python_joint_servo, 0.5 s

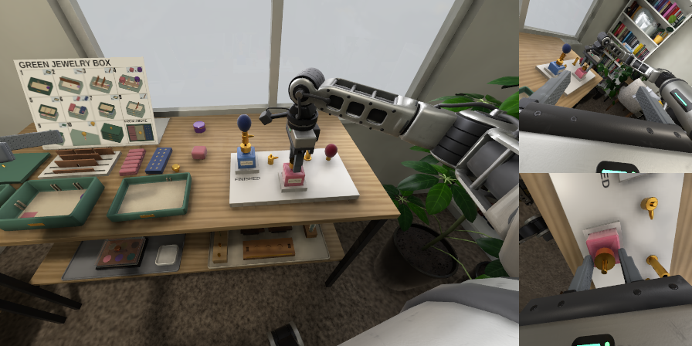R joints 66 48 -68 93 -105 95 -34, 477 -261 865, -1 -1 -100, 97 -26 -1, 42. L joints 27 40 2 101 -56 84 -27, 423 190 1085, 6 -100 -7, -90 -9 42, 110. Torso joints 380. Camera 116 -27 1254, 65 -23 -72, -34 -94 0
right.servo_j([1.157, 0.842, -1.179, 1.615, -1.839, 1.665, -0.599])
right.gripper.move(0.042)
left.servo_j([0.473, 0.691, 0.038, 1.770, -0.981, 1.469, -0.471])
left.gripper.move(0.110)
torso.move(0.380)

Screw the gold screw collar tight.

right.servo_j([1.209, 0.857, -1.252, 1.618, -1.802, 1.626, -1.794])
